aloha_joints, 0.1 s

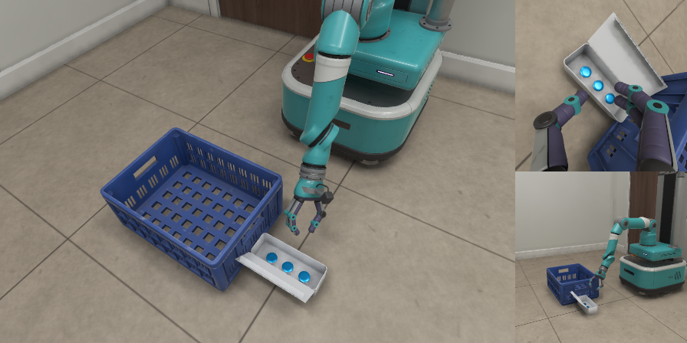R joints -10 77 84 -9 -24 67, 600 113 151, 59 19 -78, 69 -62 37, 31, tips 0 -23 122, 10 22 123, -10 22 123. Torso joints 19. Camera 975 282 844, -51 -40 -76, -56 83 -6
[-0.170, 1.342, 1.475, -0.155, -0.411, 1.171, 0.29, 0.000, -0.023, 0.122, 0.010, 0.022, 0.123, -0.010, 0.022, 0.123, 0.019]

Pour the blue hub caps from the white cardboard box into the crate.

[-0.161, 1.372, 1.432, -0.186, -0.362, 1.012, 0.30, 0.000, -0.024, 0.122, 0.010, 0.023, 0.123, -0.010, 0.023, 0.123, 0.019]
